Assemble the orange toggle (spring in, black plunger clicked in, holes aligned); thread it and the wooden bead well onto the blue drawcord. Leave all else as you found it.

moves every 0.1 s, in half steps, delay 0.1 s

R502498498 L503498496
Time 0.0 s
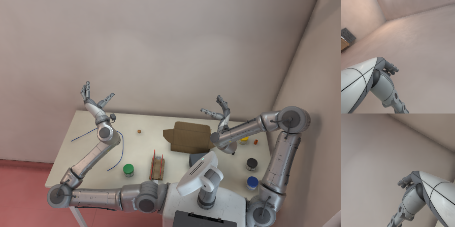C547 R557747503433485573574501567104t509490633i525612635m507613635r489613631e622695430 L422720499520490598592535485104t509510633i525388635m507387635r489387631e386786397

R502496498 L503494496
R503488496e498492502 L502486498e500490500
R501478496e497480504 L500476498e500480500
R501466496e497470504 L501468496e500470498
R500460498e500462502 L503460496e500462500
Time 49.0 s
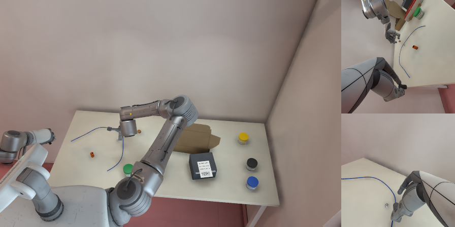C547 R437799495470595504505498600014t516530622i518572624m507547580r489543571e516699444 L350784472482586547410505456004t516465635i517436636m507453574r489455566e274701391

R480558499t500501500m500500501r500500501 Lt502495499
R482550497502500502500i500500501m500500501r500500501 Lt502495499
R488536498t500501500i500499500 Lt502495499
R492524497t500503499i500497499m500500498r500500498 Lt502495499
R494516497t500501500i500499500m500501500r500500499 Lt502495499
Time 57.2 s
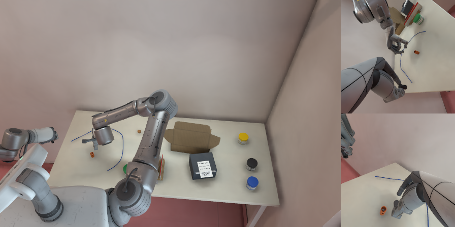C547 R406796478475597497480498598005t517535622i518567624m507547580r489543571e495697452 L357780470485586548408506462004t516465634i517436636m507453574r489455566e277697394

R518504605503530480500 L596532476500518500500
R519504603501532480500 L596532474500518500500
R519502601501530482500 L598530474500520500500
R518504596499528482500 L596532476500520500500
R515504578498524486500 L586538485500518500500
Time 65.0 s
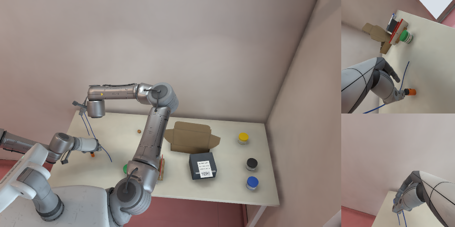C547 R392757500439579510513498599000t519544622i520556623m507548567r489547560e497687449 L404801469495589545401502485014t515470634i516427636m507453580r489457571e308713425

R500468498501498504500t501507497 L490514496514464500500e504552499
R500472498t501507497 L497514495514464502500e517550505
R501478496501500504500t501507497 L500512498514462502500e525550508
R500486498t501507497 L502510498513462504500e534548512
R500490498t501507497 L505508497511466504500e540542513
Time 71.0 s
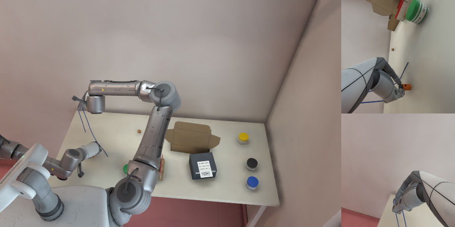C547 R392749500436576510513497599000t519544622i520556623m507548567r489547560e499683447 L402805469470581550418505443005t516466634i517437636m507452572r489456564e314732426

Rt501507497 L493454491488488490500
Rt501507497 L483452481477480482500e469464491
Rt501507497 L473464471470474474500e455474480
Rt501507497 L463484469469472470500e446488470
Rt501507497 L455500476471470469500
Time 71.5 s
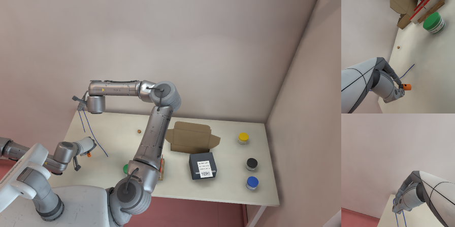C547 R392749500436576510513497599000t519544622i520556623m507548567r489547560e499683447 L398796464477592531429506430005t516466634i517437636m507452572r489456564e308726424

Rt501507497 L450508495471470467500
Rt501507497 L447508515474470465500
Rt501507497 L444510533476470463500
Rt501507497 L443510545478470464500
Rt501507497 L448510554480470462500
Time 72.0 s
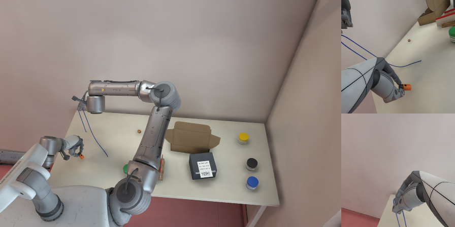C547 R391749500436576510513497599000t519544622i520556623m507548567r489547560e499683447 L385799465504600504453505412005t516466634i517437636m507452572r489456564e292728412

Rt501507497 L452508557483470460500
Rt501507497 L455508559485470459500e477522470
Rt501507497 L457506560487470459500e484526475
Rt501507497 L461508560489470457500e492538478
Rt501507497 L467510561493468458500e498552479
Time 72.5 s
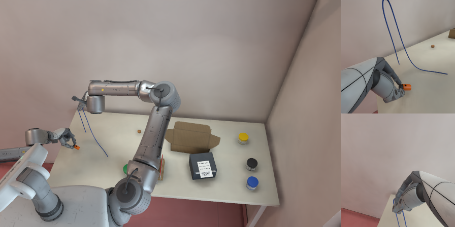C547 R391749500436576510513497599000t519544622i520556623m507548567r489547560e499683447 L374801480540592495480504402005t516466634i517437636m507452572r489456564e284733402

Rt501507497 L478510559495468459500
Rt501507497 L495512554497470457500
Rt501507497 L518516550499470457500
Rt501507497 L536518541501472462500
Rt501507497 L546514526501476470500
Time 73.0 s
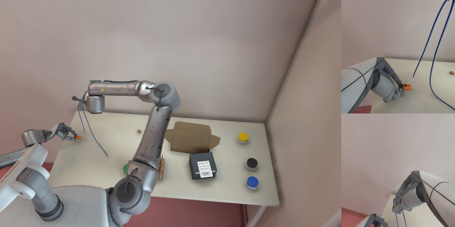C547 R391749500436576511513497599000t519544622i520556623m507548567r489547560e499683447 L373804496571570507508502400005t516466634i517437636m507452572r489456564e286750397

Rt501507497 L546510514503484480500
Rt501507497 L539508507504490489500
Rt501507497 L530504501503494492500
Rt501507497 L516502499501496496500t500494499r500499500
Rt501507497
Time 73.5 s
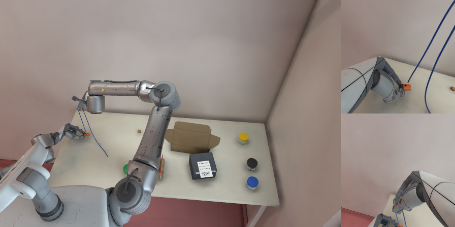C547 R391749500436576510513497599000t519544622i520556623m507548567r489547560e499683447 L382806500579559516519501402005t516466634i517437636m507452572r489456564e297770394

Rt501507497
Rt501507497 Lt500493498
Rt501507497
Rt501507497
Rt501507497
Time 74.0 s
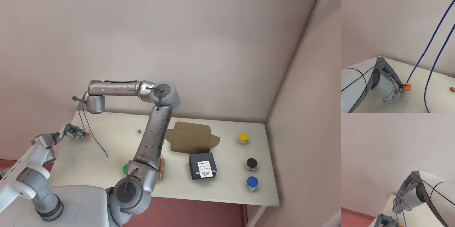C547 R391749500436576510513497599000t519544622i520556623m507548567r489547560e499683447 L383806500579558516519501402005t516466634i517437636m507452572r489455564e297771394

Rt501507497
Rt501507497
Rt501507497
Rt501507497 L500498498499500496500
Rt501507497 L500496500497500491500
Rt501507497 L500494500496500487500
Rt501507497 L500492500498500489500
Rt501507497 L500492498499500494500
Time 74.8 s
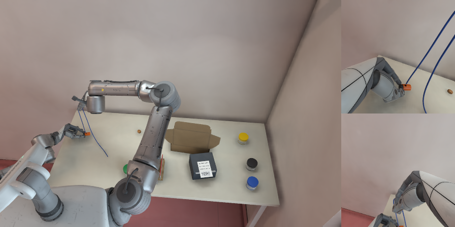C547 R391749500436576510513497599000t519544622i520556623m507548567r489547560e499683447 L383805500583553515519498402005t516466634i517437636m507452572r489455564e297771394

Rt501507497 L500492498
Rt501507497 L500492498
Rt501507497 L500492498
Rt501507497
Rt501507497 L500492498
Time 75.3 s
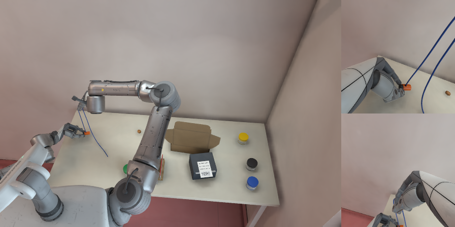C547 R391749500436576510513497599000t519544622i520556623m507548567r489547560e499683447 L383804500584552515519497402005t516466634i517437636m507452572r489455564e297770393

Rt501507497 L500492498
Rt501507497 L502492498
Rt501507497 L502494498
Rt501507497 Lt500494499
Rt501507497 Lt500494499
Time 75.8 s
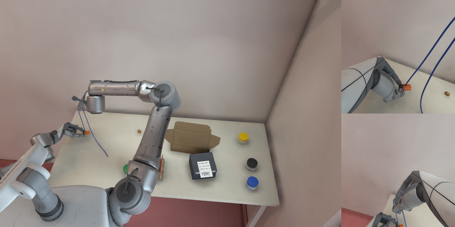C547 R391749500436576510513497599000t519544622i520556623m507548567r489547560e499683447 L383803500584552515519497402005t516466634i517437636m507452572r489455564e296770394

Rt501507497 Lt500494499
Rt501507497 Lt500493498
Rt501507497 L500496498
Rt501507497 L500488498
Rt501507497 L500480498
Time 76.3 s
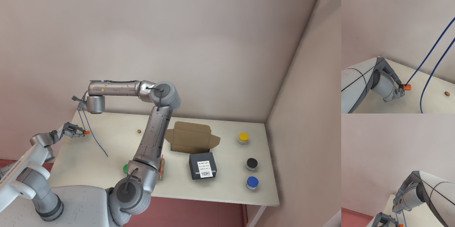C547 R391749500436576510513497599000t519544622i520556623m507548567r489547560e499683447 L382802500584552515519497402005t516466634i517437636m507452572r489455564e296770394

Rt501507497 L502476498
Rt501507497 L502474498
Rt501507497 L500462498
Rt501507497 L500446498502500502500e487468514
Rt501507497 L502428498e483458517
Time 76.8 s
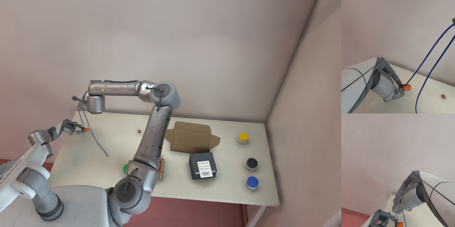C547 R391749500436576510513497599000t519544622i520556623m507548567r489547560e499683447 L382795500584552515519498402005t516466634i517437636m507452572r489455564e295767395

Rt501507497 L505416497504500503500e482450521
Rt501507497 L503412496e482446521
Rt501507497 L505412497502500502500t500494498
Rt501507497 L504410499t500494498
Rt501507497 L504412499t500493498
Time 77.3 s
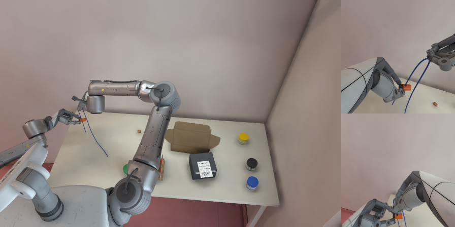C547 R391749500436576510513497599000t519544622i520556623m507548567r489547560e499683447 L383773500583554517520500402005t516466634i517437636m507452572r489455564e290755398

Rt501507497 L502418498t500493499
Rt501507497 L503430496t500493499
Rt501507497 L503450496t500493499
Rt501507497 L503468496t500493498
Rt501507497 Lt500493498
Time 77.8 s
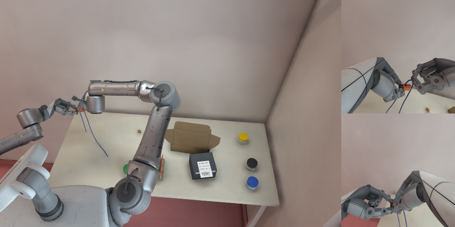C547 R391749500436576510513497599000t519544622i520556623m507548567r489547560e499683447 L384756500583554517520500402005t516466635i517437636m507452572r489455564e287743402

Rt501507497 Lt500493498
Rt501507497 Lt500494498
Rt501507497 L502498498t500494498
Rt501507497 Lt500494498
Rt501507497 Lt500493498
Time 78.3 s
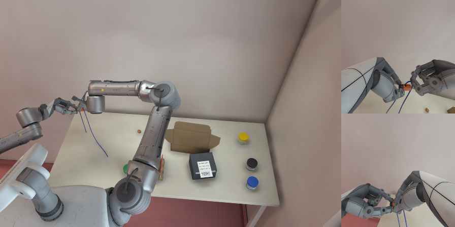C547 R391749500436576510513497599000t519544622i520556623m507548567r489547560e499683447 L384755500583554517520500402005t516466634i517437636m507452572r489455564e287742402

Rt501507497 Lt500493499
Rt501507497 Lt500493499
Rt501507497 Lt500493499
Rt501507497 Lt500493498
Rt501507497 Lt500493498
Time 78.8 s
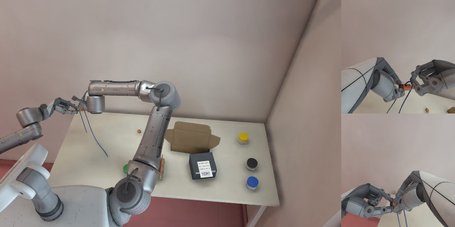C547 R391749500436576510513497599000t519544622i520556623m507548567r489547560e499683447 L384755500583554517520500402005t516466635i517437636m507452572r489455564e287742402

Rt501507497 Lt500493498
Rt501507497 Lt500494498
Rt501507497 Lt500494498
R505496497t500504498i500497498m500500501r500499501 L502496498t500493498
R507492497t499495500i499506500m500497504r500498505 L502494498502500502500t500493498
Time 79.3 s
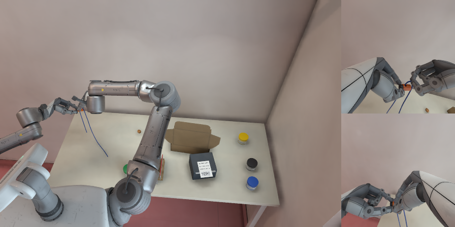C547 R391749500436576510513497599000t519544622i520556623m507548568r489547560e499683447 L384755500583554517520500402005t516466634i517437636m507452572r489455564e287742402

R509488497500500498500t498486500i498515501m500499507r500497508 L503494496t500493498
R513486496499502496500t497484500i498517501m499500510r500500507 L501494496501500504500t500493499
R525476496499504494500m499501508r500499506 L500492498t500494499
R541460497498506487500t499495500m500500506e514462480 L502490498501500504500t500493498
R564454503496512477500i500501500e515450474 L503488496501500504500t500493498
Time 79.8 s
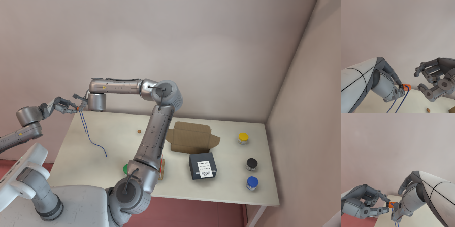C547 R396745500439579511515497599016t516529622i518574623m507547579r489544570e501680446 L384754500581556517520501402005t516466635i517437636m507452572r489455564e287741403

R587460513494518466500m500500501e511450473 L503486496503500505500t500493498
R596484523489522459500e499464484 L503486496503500507500t500494498
R593516528486524455500e480480499 L502488498503500507500t500494498
R586548529484526453500 L502486498503500507500t500493498
R580570528484526453500 L500486498503500507500t500493499e501476508
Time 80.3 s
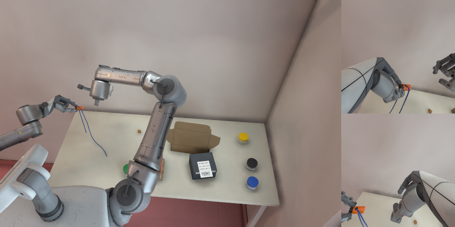C547 R419743506470595512531498595016t516528622i518574624m507547580r489543571e503669440 L384751500578559518520504402005t516466634i517437636m507452572r489455564e287738404

R574582527482526454500 L500484498503500507500t500493499e501476508
R569590524479526456500 L500484498503500507500t500493499e503482509
R563598521477526455500 L503486496501500506500t500493498e505488509
R559602521475526457500 L503488496501500506500t500493498
R555608520473526459500 L502490498501500506500t500493498
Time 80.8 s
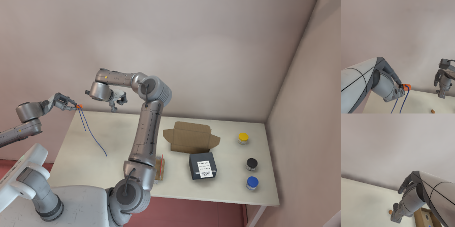C547 R439765512510599497551498586016t516528622i518574624m507547580r489543571e489676447 L384748500575564519520507402005t516466635i517437636m507452572r489455564e286734405

R551612519473526459500 L502490498503500505500t500494498
R546610518472524461500 L503490496t500494498
R542606517472522465500 L501492496502500502500t500493498
R536590512476518474500 Lt500493498
R527566507483514481500 L502494498500502502500t500493498
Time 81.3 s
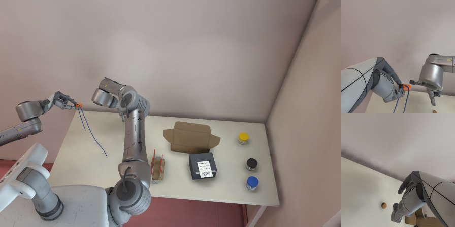C547 R452793517538586467568498573016t516528622i518574624m507547580r489543571e467703455 L384747500573566521519509402005t516466634i517437636m507452572r489455564e287732406

R516536501490508488500 Lt500493498
R507514497 Lt500494499
Lt500494499
Lt500493499
Lt500493498
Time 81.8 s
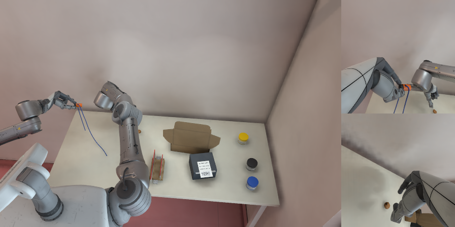C547 R454799518542581459572498569016t516528622i518574624m507547580r489543571e458718455 L384746500572566520518509402005t516466634i517437636m507452572r489455564e287731406

Lt500493498
Lt500493498
Lt500493498
Lt500493498
Lt500493498
R507506493 Lt500493498
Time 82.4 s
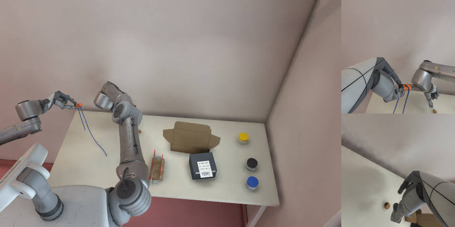C547 R454799518542581459572498570016t516528622i518574624m507547580r489543571e458718455 L384746500572566520519509402005t516466634i517437636m507452572r489455564e287731406

R513518486 Lt500494498
R523534476 Lt500494498
R530548469 Lt500493498
R530548469500500498500 Lt500493499
R523538476 Lt500493499
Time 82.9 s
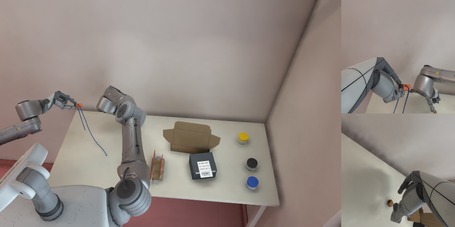C547 R458806514542581459572498570016t516528622i518574624m507547580r489543571e463719455 L384746500572566520518509402005t516466634i517437636m507452572r489455564e287731406

R513526482500500500500 Lt500493499
R511518486 Lt500493498
R508510489 Lt500493498
Lt500493498
Lt500493498
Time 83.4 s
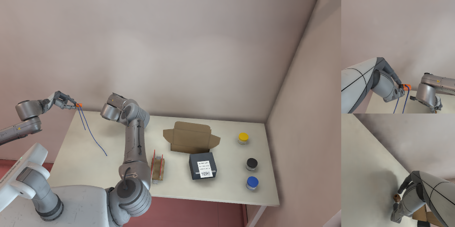C547 R462814510543581459572497570016t516528622i518574624m507547580r489543571e466722455 L384746500572566520519509402005t516466634i517437636m507452572r489455564e287731406

Lt500493498
Lt500493498
Lt500493498
Lt500493498
Lt500493498
Rt500503500i500496500 Lt500493498
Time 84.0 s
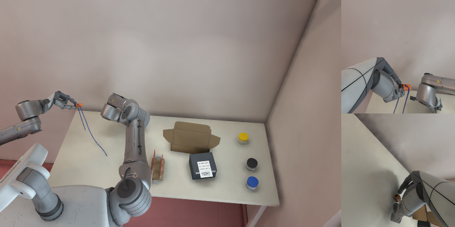C547 R462814510542581459572497570016t516528622i518574624m507547580r489543571e466722455 L384746500572566520518509402005t516466634i517437636m507452572r489455564e287731406

R498496498t500504500i500495500 Lt500494498
R498494498t501504500 Lt500494498
Rt501504500i501495500 Lt500493498
Rt501504500i501495500 Lt500493499
Rt501504500i501495500 Lt500493499
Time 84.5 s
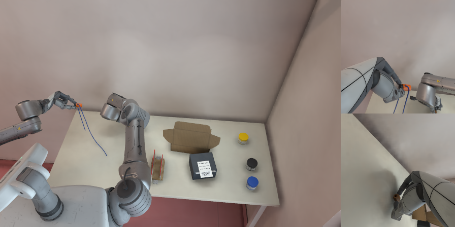C547 R462813510542581459572497570009t517533622i518568624m507547580r489543571e466721455 L384746500572566520518509402005t516466634i517437636m507452572r489455564e287731406

Rt500504500i500495500 Lt500493499
Rt500501500i500498499m500500499 Lt500493498
Rt500503499i500496498m500500497r500500497 Lt500493498
Rt500503499m500500496 Lt500493498
Rt501505499i501495498r500500497 Lt500493498
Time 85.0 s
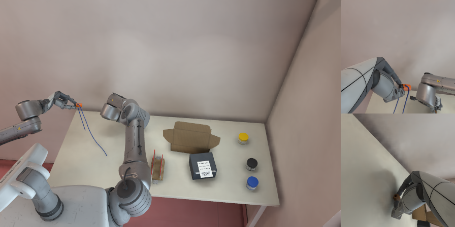C547 R462813510542581459572497570006t517534622i518566624m507547578r489544569e466721455 L384746500572566520519509402005t516466634i517437636m507452572r489455564e287731406

R500498498t500505499m500500497r500500497 Lt500493498
Rt500505499m500500497r500500497 Lt500493498
R499486496504496503500 Lt499493498
R497464493509492508500t500504499m500500497r500501498 Lt499493498
R490450486516484515500 Lt499493498
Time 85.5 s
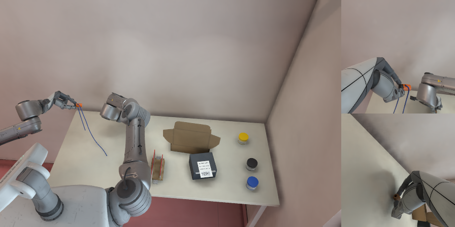C547 R461811510542582462570497571005t517535622i519565624m507547574r489544565e466720455 L384746500572566520518509402005t516466634i517437636m507452572r489455564e287731406

R478450474520476524500 Lt499493498
R466464464523470528500 Lt499493498
R458480460523468532500 L501498496502498500500t499493498
R454492461520468534500 Lt499493498
R451496467518468536500 Lt499493498
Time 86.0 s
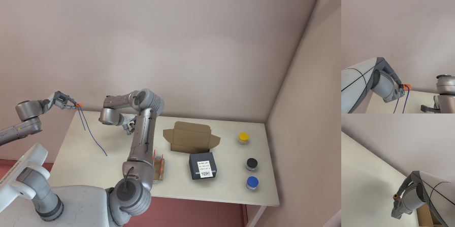C547 R453803504527595488552496586005t517535622i519565624m507547572r489545564e481699454 L384746500572566521519510402005t516466634i517437636m507452572r489455564e287731406

R448498473518468536500 Lt499493498
R445498478516468537500 Lt499493498
R444498486514468539500 Lt499493498
R443500492511468541500 Lt499493498
R441500498509468540500 Lt499493498
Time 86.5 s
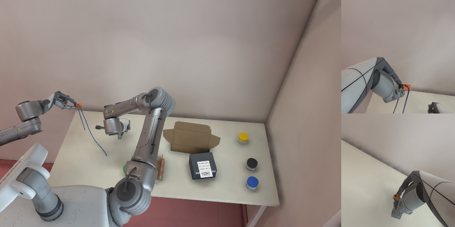C547 R437803499495600505526496597005t517535622i519565624m507547572r489545564e493694452 L384746500572566521519510402005t516466634i517437636m507452572r489455564e287732406

R442500504507468542500 Lt499493498
R443500510505466541500e536534494 Lt499493498
R444500517503466543500e527540497 Lt499493498
R448500521501468543500e516538499 Lt499493498
R447500527499468542500e501544504 Lt499493498
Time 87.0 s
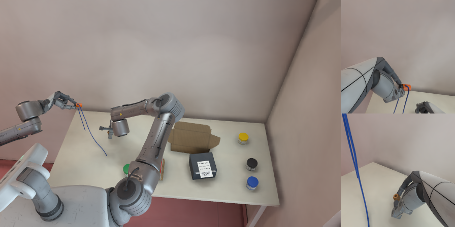C547 R420803501459591501497497600005t517535622i519565624m507547572r489545564e502701450 L384746500572566521519510402005t516466634i517437636m507452572r489455564e287732406

R443504527495468542500 Lt499493498
R437506524493468541500 Lt499493499
R427506512493470539500 Lt499493499
R421508498492472535500 Lt499493498
R427510489491478529500e430548516 Lt499493498
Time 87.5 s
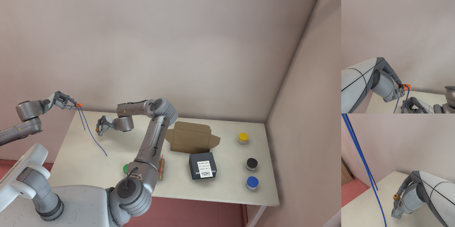C547 R401804504432571479469498595005t517535622i519565624m507547572r489545564e496710453 L384746500572566521519510402005t516466635i517437636m507452572r489455564e287732406

R441508488494484521500e443538510 Lt499493498
R459504489496492513500e462530506 Lt499493498
R471502489499494508500e477526502 Lt499493498
R483504491499498504500e486522502 Lt499493498
R494500497500500502500e492510501 Lt499493498
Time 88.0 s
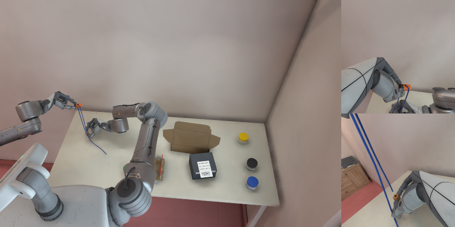C547 R388805500426559467458498591005t517535622i519565624m507547572r489545564e485718455 L384746500572566521519510402005t516466634i517437636m507452572r489455564e287732406

Re492504501 Lt499493498
Lt499493498
Lt499493498
Lt499493498
Lt499493498
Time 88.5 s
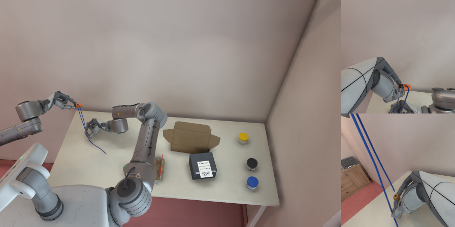C547 R388805500426559467458498591005t517535622i519565624m507547572r489545564e485719455 L384746500572566521519510402005t516466634i517437636m507452572r489455564e287732406

Lt499493498
Lt499493498
Lt499493498
Lt499493498
Lt499493498
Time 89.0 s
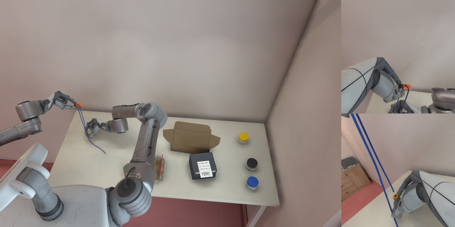C547 R388805500426559468458498591005t517535622i519565624m507547572r489545564e485719455 L384746500572566521519510402005t516466634i517437636m507452572r489455564e287732406

Lt499493498
Lt499493498
Lt499493498
Lt499493498
Lt499493498
Lt499493498
Lt499493498
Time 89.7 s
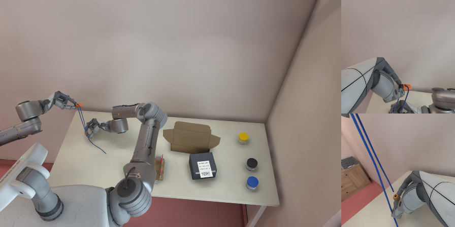C547 R388805500426559468458498591005t517535622i519565624m507547572r489545564e485719455 L384746500572566521519510402005t516466634i517437636m507452572r489455564e287732406

Lt499493498
R498496498496500499500 Lt499493498
R498494498492500499500 Lt499493499
R498488500490500496500 Lt499493499
R498482500492500497500 Lt499493498
R500484498494500497500 Lt499493498
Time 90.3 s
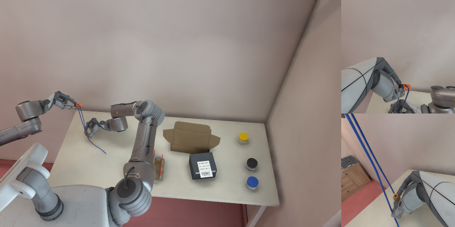C547 R388804500427558464458503591005t517535622i519565624m507547572r489545564e482716455 L384746500572566521519510402005t516466635i517437636m507452572r489455564e287732406

R501490496 Lt499493498
R500492498 L502498498t499493498
R500492498 Lt499493498
Lt499493498
R502494498 Lt499493498
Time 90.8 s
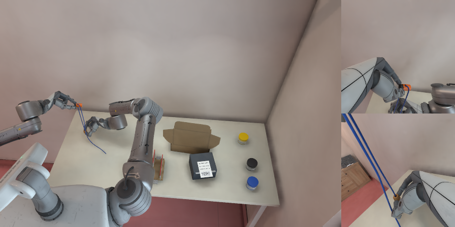C547 R387802500428559463458505591005t517535622i519565624m507547572r489545564e480712456 L384746500572566521519510402005t516466634i517437636m507452572r489455564e287732406

R502492498 Lt499493498
R502490498 Lt499493498
Lt499493498
Lt499493498
Lt499493498
